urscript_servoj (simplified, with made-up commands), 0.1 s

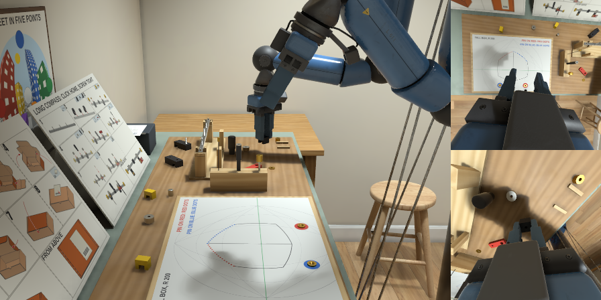R joints 7 -3 102 0 -99 44, 417 -256 75, 0 0 -100, -77 -63 0, 23. L joints 10 -4 142 9 -110 -13, 433 244 298, 47 -6 -88, -14 -99 0, 40. Torso joints 845. Base. Camera 487 1067 475, 3 -95 -32, -100 -3 -1
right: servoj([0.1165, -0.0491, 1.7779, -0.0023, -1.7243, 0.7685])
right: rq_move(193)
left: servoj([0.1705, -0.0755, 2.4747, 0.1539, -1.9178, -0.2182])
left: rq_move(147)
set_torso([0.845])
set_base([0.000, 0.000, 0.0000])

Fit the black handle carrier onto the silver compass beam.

right: servoj([0.0728, 0.0781, 1.7180, 0.0071, -1.7942, 0.5874])
right: rq_move(254)
left: servoj([0.1704, -0.0741, 2.4725, 0.1539, -1.9175, -0.2182])
set_base([0.000, 0.000, 0.0001])
